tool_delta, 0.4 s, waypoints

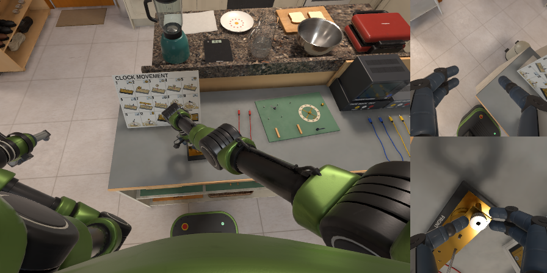R -74 912 403, 0 100 1, -78 0 62, 30, tips 0 -24 129, 12 24 131, -12 23 131. L -558 588 252, -41 84 36, 66 0 75, 67, tips 0 43 145, 12 -41 147, -12 -41 147. Base. Camera 983, 0 90 44, 100 0 0

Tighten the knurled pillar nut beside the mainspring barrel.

R499495501499502408499t500500500i500499500m500500500 L500500499500500500499t500500500i500500500m500500500 B500500500
